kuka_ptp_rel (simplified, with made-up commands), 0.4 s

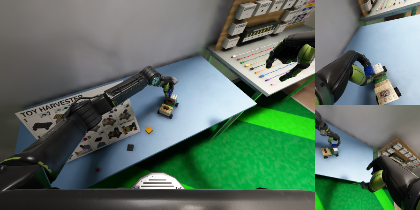R joints 66 82 -31 119 88 -89 25, 401 -359 1173, -1 0 -100, 99 17 -1, 27, tips 15 17 124, 15 76 125, 6 43 74, -10 41 66, -21 39 60. L joints 57 8 -65 68 46 -55 32, 581 -69 871, -9 -20 -98, -90 43 -1, 27, tips 15 -25 124, 23 -66 125, 6 -67 125, -10 -43 56, -22 -41 51. Torso joints 459. Base. Head 0 54. Camera 96 -2 1418, 59 0 -81, 0 -100 0

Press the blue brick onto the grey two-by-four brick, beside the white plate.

R: PTP_REL {A1 0.02, A2 -0.07, A3 -0.01, A4 -0.04, A5 -0.04, A6 -0.05, A7 0.00}
R: GRIP(27.4)
L: PTP_REL {A1 0.24, A2 0.03, A3 0.23, A4 0.28, A5 0.11, A6 -0.48, A7 0.02}
L: GRIP(12.0)
